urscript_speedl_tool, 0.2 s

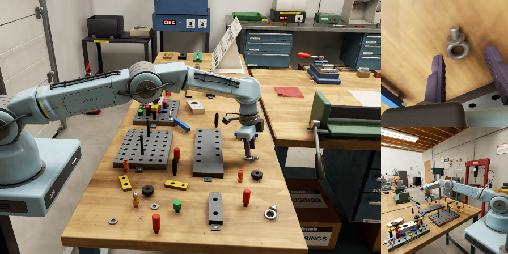R 218 565 980, 16 98 -8, -43 0 -90, 43. Base. Camera 600, 1 45 89, 100 -2 0

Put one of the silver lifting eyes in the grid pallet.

speedl(in_tool([-0.021, -0.010, 0.048, -0.04, -0.02, 0.00]), a=5)
rq_move(103)
set_base([0.000, 0.000, 0.00])
